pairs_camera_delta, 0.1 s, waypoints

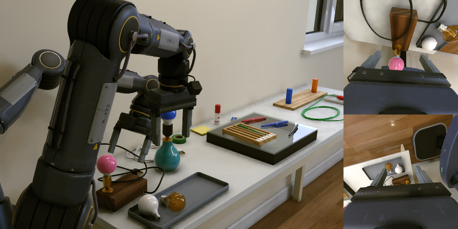R -1 52 1047, -3 94 34, -79 19 -58, 80. L -141 122 1329, -30 95 -12, 82 20 -53, 110. Camera 696, 2 -94 -33

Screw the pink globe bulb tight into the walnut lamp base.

R: position x=-1 y=+0 z=+0 rotation rx=+0.2 ry=-0.5 rz=-0.3 | L: position x=+0 y=-4 z=-2 rotation rx=-0.6 ry=-0.2 rz=+0.4
